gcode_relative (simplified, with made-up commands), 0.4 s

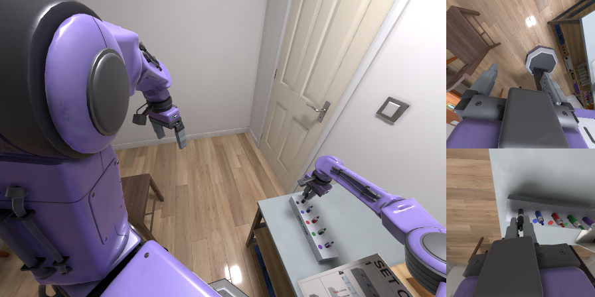R 641 -115 120, 0 0 -100, -56 -83 0, 14. L 382 411 422, 0 0 -100, 0 -100 0, 94. Base. Camera 122 42 758, 63 37 -68, 51 -86 0

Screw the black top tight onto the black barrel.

T1 G91 G1 X0.2 Y-0.1 Z-1.0 A-0.2 B-0.1 C-33.3 S9.3
